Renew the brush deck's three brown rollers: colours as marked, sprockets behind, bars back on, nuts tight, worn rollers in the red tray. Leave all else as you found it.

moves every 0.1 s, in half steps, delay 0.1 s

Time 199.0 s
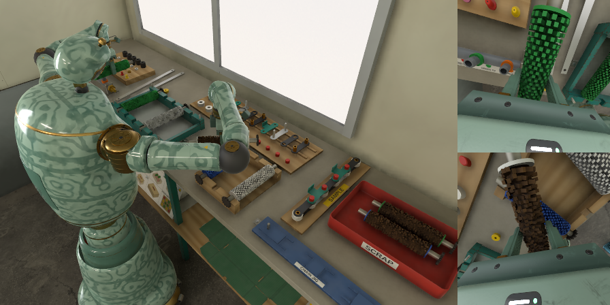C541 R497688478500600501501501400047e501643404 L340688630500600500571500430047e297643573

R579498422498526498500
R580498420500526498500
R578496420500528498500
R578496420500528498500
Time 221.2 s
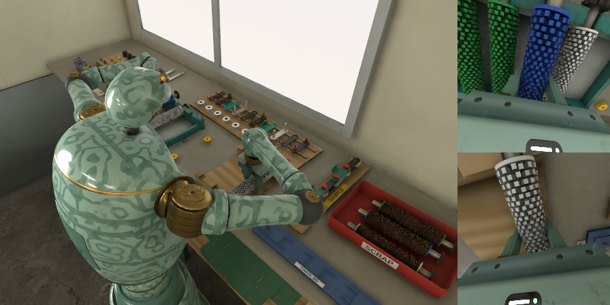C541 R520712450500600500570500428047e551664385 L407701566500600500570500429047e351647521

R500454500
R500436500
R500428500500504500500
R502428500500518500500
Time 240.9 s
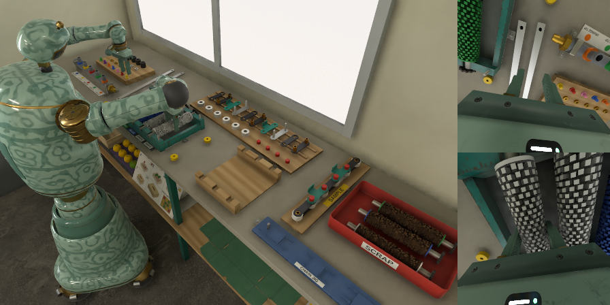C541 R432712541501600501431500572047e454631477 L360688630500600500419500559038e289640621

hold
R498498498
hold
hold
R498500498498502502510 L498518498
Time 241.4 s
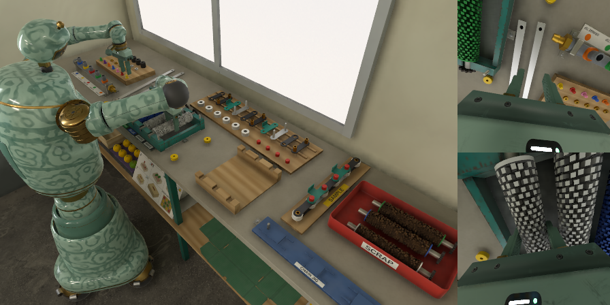C541 R432712541501600501430500572047e454631477 L360688630500600500419500559038e289639621

R498500498498502502508 L498538498
L498542498
R500498500 L498534498
L498520498
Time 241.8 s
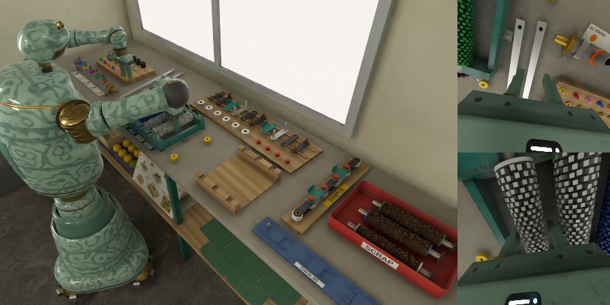C541 R432712541500600500431499572055e454631477 L360697630500600500420500559038e289643621

R500494500
R500474500498500500500
R500450498496500501500
R498434498
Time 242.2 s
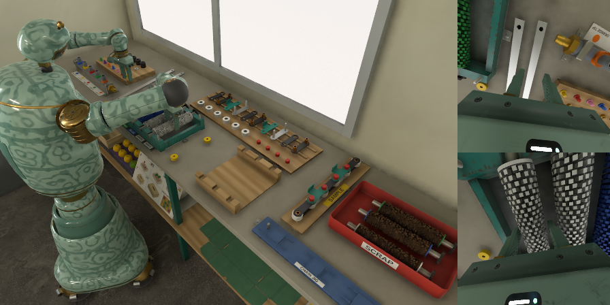C541 R432707541499600499431500573055e454628477 L360698630500600500420500559038e288644621

R502426500500494500500
R513424496500468502500 L500498498
R527434490500438502493
R536462484500412502500
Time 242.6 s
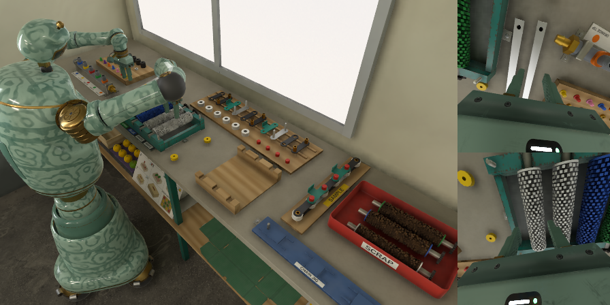C541 R435691540499600499415499553049e453622472 L360697630500600500420500559038e288644621

R541490479500396502500
R545502478500388502500
R545506478502386500500
R543506479502388500500
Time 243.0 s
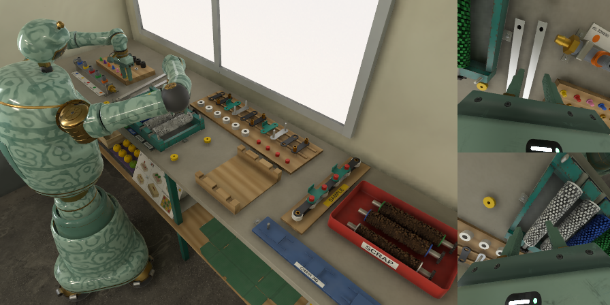C541 R445690536499600499404499474048e457631465 L360697630500600500420500559038e288644621

R541506479500390502500
R543504479500388502500
R543504481502388502500
R543506479502388500500
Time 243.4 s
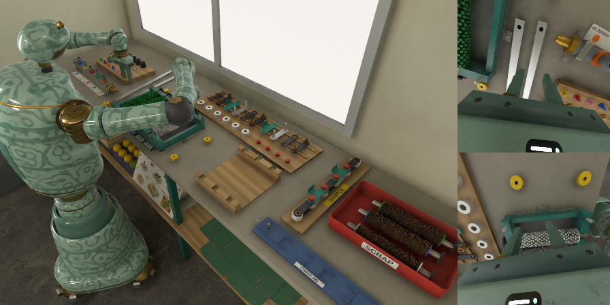C541 R454691531498600499456498410048e458640460 L360697630500600500420500559038e288644621

R543506479502386500500
R543504481502388502500
R543504481502388502500
R543508479502388502500
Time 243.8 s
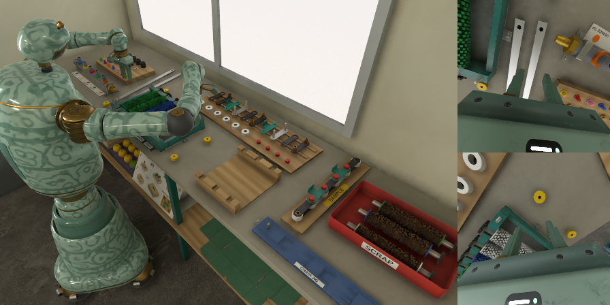C541 R464692527498600499539500408048e459647456 L360697630500600500420500559038e288644621

R539512479502388502500
R534524482502386500500
R526536488502390500500
R515542492502412502500
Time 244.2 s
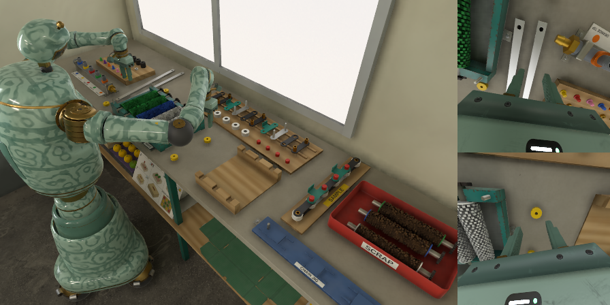C541 R472698523499600499595501468048e458656455 L360697630500600500420500559038e288644621

R505542495500436500500
R500526498500464500500
R498508500
hold
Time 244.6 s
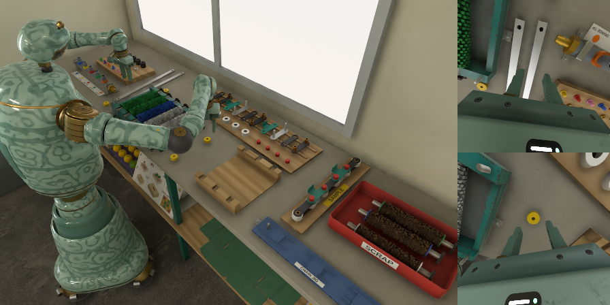C541 R473704523499600499600501499048e457662454 L360697630500600500420500559038e288644621

hold
hold
L513506518500500498500
L528514538
L541522554
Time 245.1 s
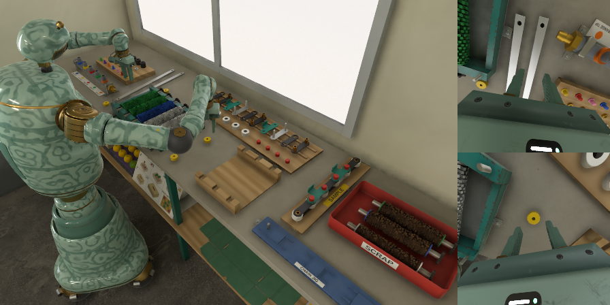C541 R473703523499600499600501498048e457662454 L363699634500600500420500559038e292644621

L549526565
L552526571
L552526573
L552528573
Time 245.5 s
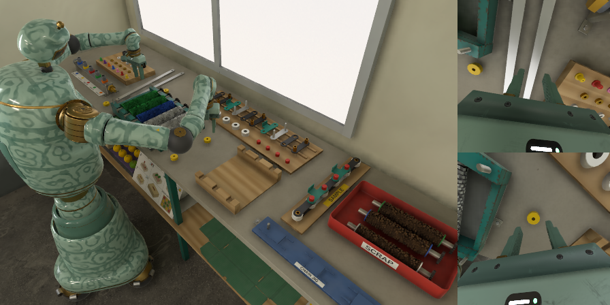C541 R473704523499600499600501498048e457662454 L374705649500600499420501559038e308647620

L549530567
L536538549
L521546529
L508546513502498498500
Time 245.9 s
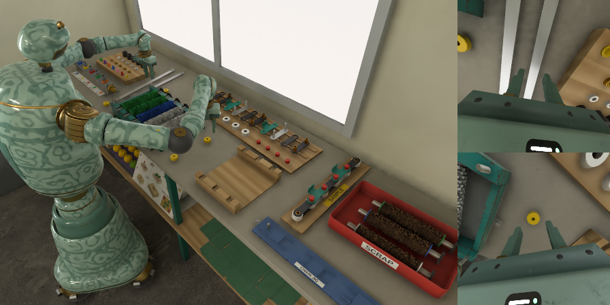C541 R473704523499600499600501498048e457662454 L382713660500600499420500559038e325651616

L503538504
L500520500502500500500
L500506500502500500462
hold
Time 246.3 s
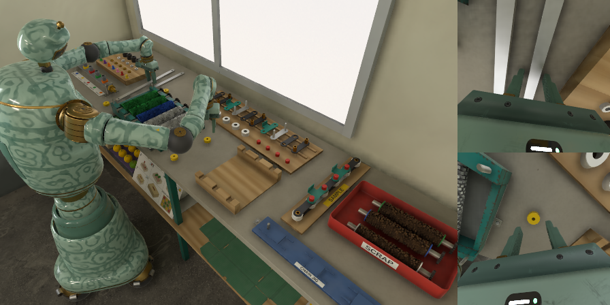C541 R473704523499600499600501498048e457662454 L382719660500600500419501559037e326654615

hold
hold
L500494500
L500478500
L498458498
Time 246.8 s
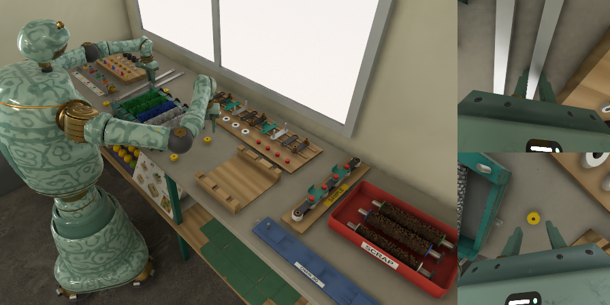C541 R473704523499600499600501498048e457662454 L382718660501600500419501559022e326653615

L498442498
L498430498
L500420498
L499418494
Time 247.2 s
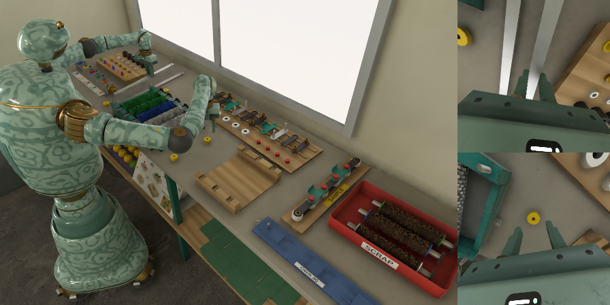C541 R473704523499600499600501498048e457662454 L382705660501600500419501559022e324646616

L497430468500488500500
L494452436498472502500
L492474412498462502500
L492492400498458500500
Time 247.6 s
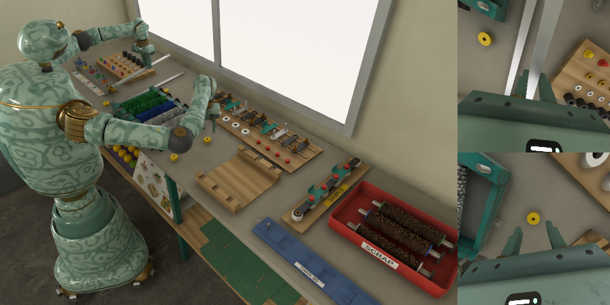C541 R473704523499600499600501498048e457662454 L381692651500600501411500546022e315640619

L493498394498456500500
L493498392496456501500
L492498390496456501500
L493498392496456503500
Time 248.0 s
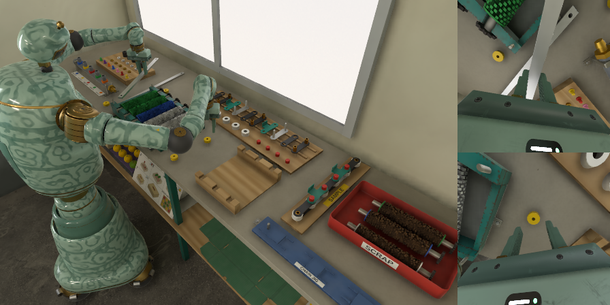C541 R473704523499600499600501498048e457662454 L380692628501600501401501514022e308642620

L493500392496456503500
L493498394498456500500
L493498392498454500500
L493498394498456500500
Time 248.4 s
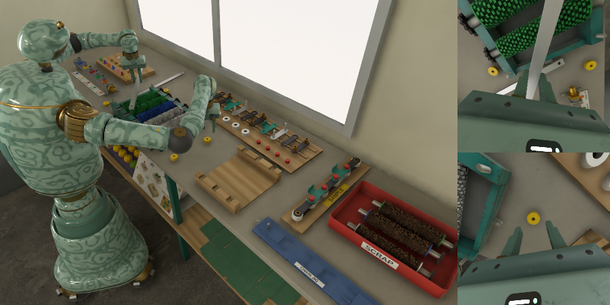C541 R473704523499600499600501498048e457662454 L379692605501600501402501478022e309646620

L493500392496456501500
L493498394496456501500
L493498394498456500500e554534483
L494500398498460500500e558534481
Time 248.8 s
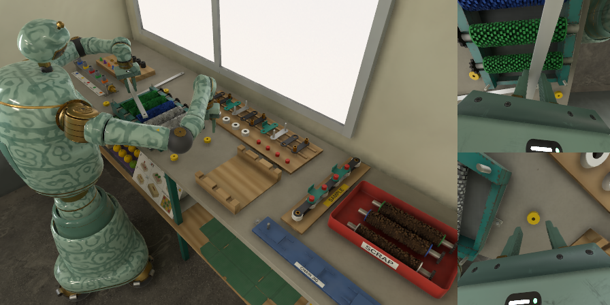C541 R473704523499600499600501498048e457662454 L377692583501600501416501446022e318651618

L495510422498470500500
L498518452498482500500
L498514478498492500500
L499504492
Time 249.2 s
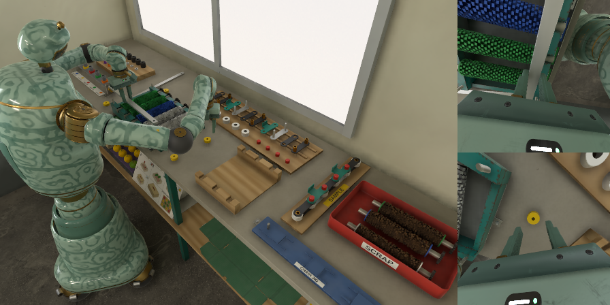C541 R473704523499600499600501498048e457662454 L377695568500600500428500430022e325656615

hold
hold
hold
L506498477
L515500455
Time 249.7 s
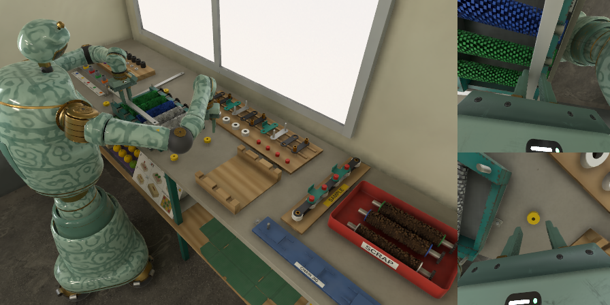C541 R473704523499600499600501498048e457662454 L377695567500600500429500430022e327657614

L521500442498500498500
L521500442
L515506457
L508510474500500500500
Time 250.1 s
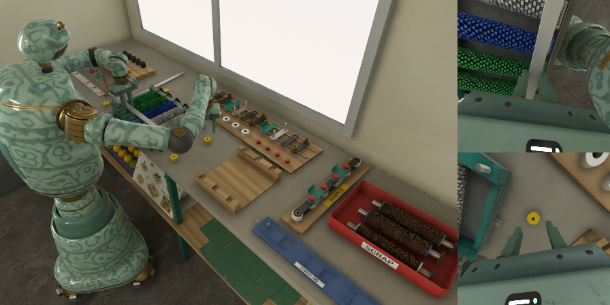C541 R473704523499600499600501498048e457662454 L381696556500600499429500430022e337659609

L502508488
hold
L500498498
hold
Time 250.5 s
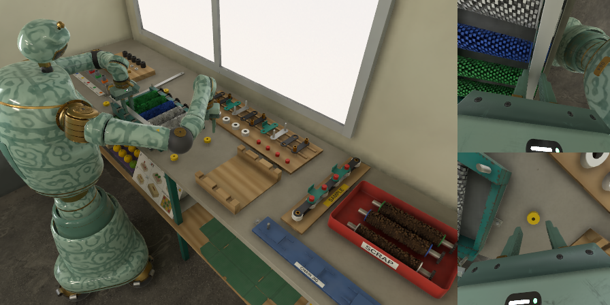C541 R473704523499600499600501498048e457662454 L382697553500600500429500430022e338660608

hold
L498500500
L498504500500498500500
L498506498
L500504498
